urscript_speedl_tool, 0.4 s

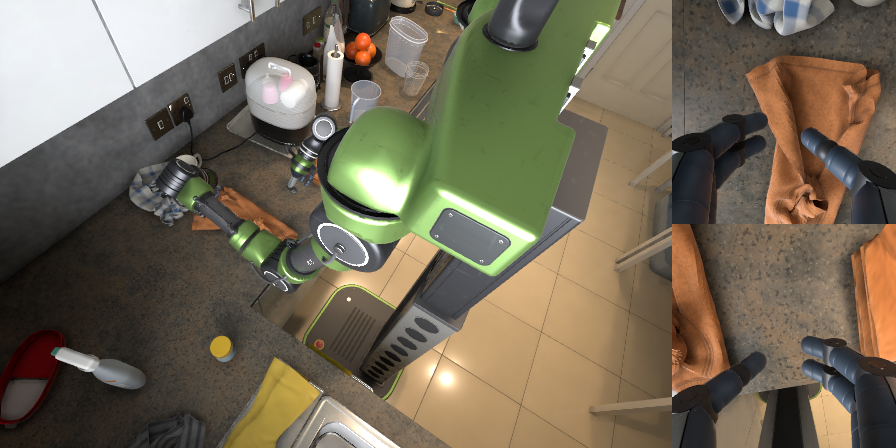R -45 881 709, -11 99 7, 62 1 78, 30, tips 0 -24 146, 12 23 147, -12 23 147. L -320 881 610, -11 99 7, 49 -1 87, 30, tips 0 24 146, 12 -23 147, -12 -23 147. Base. Camera 1903, 7 84 54, 100 -9 0

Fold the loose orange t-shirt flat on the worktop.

speedl(in_tool([0.000, 0.000, 0.000, 0.00, 0.00, 0.00]), a=5) # right
rq_move(194) # right
set_thumb([0.000, 0.000, 0.000]) # right
set_index([0.000, 0.000, 0.000]) # right
set_middle([0.000, 0.000, 0.000]) # right
speedl(in_tool([0.100, -0.028, 0.016, -0.01, 0.07, -0.07]), a=5) # left
rq_move(195) # left
set_thumb([0.000, 0.000, 0.000]) # left
set_index([0.000, 0.000, 0.000]) # left
set_middle([0.000, 0.000, 0.000]) # left
set_base([0.000, 0.000, 0.000])
